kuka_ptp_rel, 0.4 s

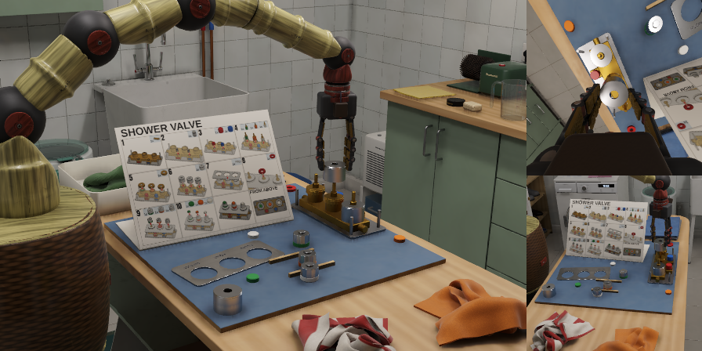R joints -4 49 15 50 0 65 110, 820 53 171, 0 0 -100, -96 28 0, 56. Torso joints 329. Base. Camera -146 -1507 755, 42 85 -32, 90 -44 1

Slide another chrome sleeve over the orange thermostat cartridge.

PTP_REL {A1 -0.04, A2 1.69, A3 0.95, A4 -0.19, A5 0.00, A6 -2.44, A7 0.03}
GRIP(46.1)
